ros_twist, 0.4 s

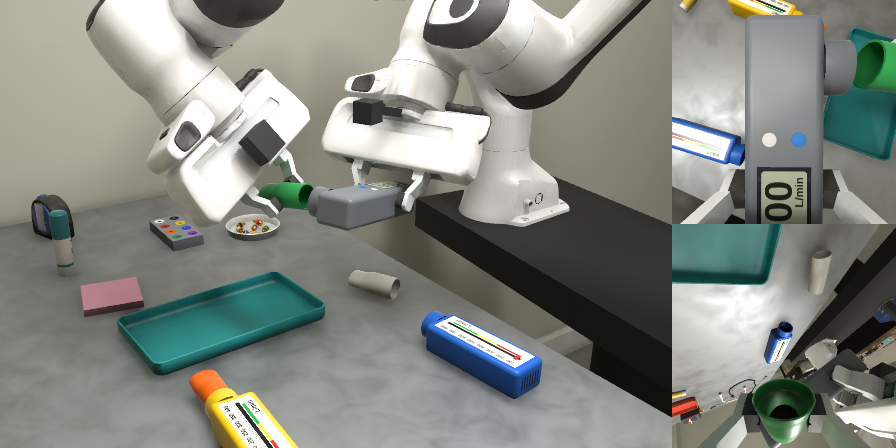R 645 -20 180, -58 28 -77, -78 -46 42, 30. L 531 20 173, 51 30 -81, 50 -86 0, 46. Camera 926 723 462, -40 -84 -38, -90 43 0

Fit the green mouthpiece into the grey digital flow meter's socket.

right_twist: {linear: {x: -0.012, y: 0.021, z: -0.002}, angular: {x: -0.02, y: 0.01, z: -0.02}}
right_gripper: {position: 0.021}
left_twist: {linear: {x: 0.000, y: -0.001, z: 0.000}, angular: {x: 0.00, y: 0.00, z: 0.00}}
left_gripper: {position: 0.036}
